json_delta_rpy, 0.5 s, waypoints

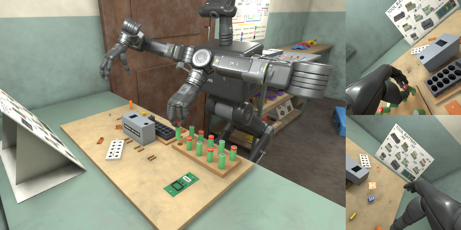R 488 -268 211, 0 0 -100, 100 0 0, 96, tips 15 -12 123, 21 106 124, 4 106 125, -13 107 122, -28 104 102. L 487 128 120, 0 0 -100, -100 2 0, 11, tips 15 -34 125, 24 -60 125, 6 -59 125, -10 -41 57, -21 -40 52. Base. Camera 952 608 468, -61 -67 -43, -74 68 -1

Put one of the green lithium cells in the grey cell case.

{"right": {"position": {"x": 0.2, "y": -0.8, "z": -0.5}, "thumb": {"thumb_x": -0.1, "thumb_y": 0.0, "thumb_z": 0.0}}, "left": {"position": {"x": -3.2, "y": -64.4, "z": 4.9}, "rotation": {"roll": 0.1, "pitch": 0.1, "yaw": -6.8}, "grip": 0.00, "thumb": {"thumb_x": 1.2, "thumb_y": -8.4, "thumb_z": -3.0}, "index": {"index_x": -1.3, "index_y": 4.7, "index_z": -1.7}, "middle": {"middle_x": -0.2, "middle_y": 3.0, "middle_z": -1.3}, "ring": {"ring_x": -0.9, "ring_y": -1.6, "ring_z": -1.4}, "little": {"little_x": -0.1, "little_y": -1.2, "little_z": -1.2}}, "base": {"forward": -0.1, "left": 0.0, "turn_left": 0.0}}
